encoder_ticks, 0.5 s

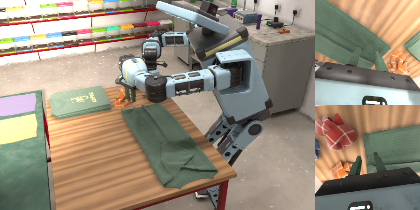R joints 104 38 -84 123 82 -93 58, 395 -126 907, 0 2 -100, -44 90 2, 36. L joints 110 14 -85 85 85 -95 -70, 516 30 928, -1 3 -100, 63 -78 -3, 40. Torso joints 416. Base. Camera 450 1425 1693, -5 -86 -50, -100 7 -2
3237,2480,1093,3452,2983,989,2712,36,3304,2210,1083,3020,3014,967,1247,40,416,0,0,2048

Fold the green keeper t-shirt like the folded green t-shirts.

3188,2499,1051,3462,2917,1049,2774,36,3262,2042,1039,2809,2969,1019,1047,40,415,0,0,2048
